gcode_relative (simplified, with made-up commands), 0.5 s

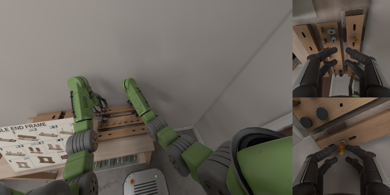R 634 -6 939, 20 -8 -98, 37 93 0, 21, tips 19 -18 147, 18 18 146, -18 19 146, -18 -18 146. L 566 226 997, -2 -21 -98, 99 -13 0, 19, tips 19 18 146, 18 -18 146, -18 -18 146, -18 18 146. Base. Camera 112 -13 1592, 65 -11 -75, -17 -98 0

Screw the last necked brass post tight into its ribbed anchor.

T1 G91 G1 X-1.4 Y0.7 Z1.5 A-0.1 B0.0 C0.2 S20.5
